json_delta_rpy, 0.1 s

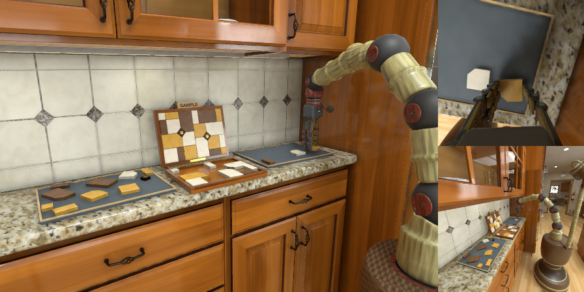R 531 -413 46, 1 0 -100, -13 -99 0, 54. Base. Camera 39 847 351, 62 -75 -23, -77 -63 -2

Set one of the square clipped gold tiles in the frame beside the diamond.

{"arm": {"position": {"x": 2.6, "y": 8.3, "z": 4.5}, "rotation": {"roll": 0.1, "pitch": 0.0, "yaw": 1.4}, "grip": 0.37}}
